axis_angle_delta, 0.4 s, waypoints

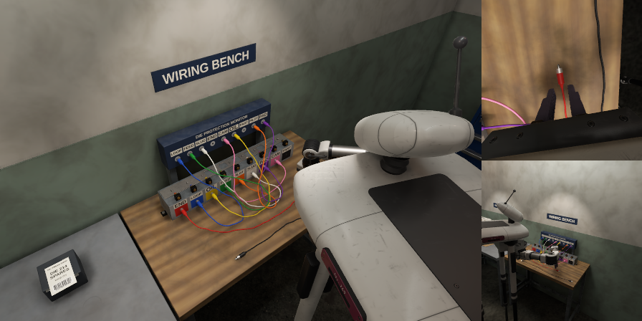R 626 -96 916, 8 -15 -99, -87 -49 0, 24. Base. Camera -212 439 1872, 73 -19 -65, -26 -97 -1

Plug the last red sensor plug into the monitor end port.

position: 0.7 -1.1 -3.9; rotation: 0.01 0.01 -1.00 3.5
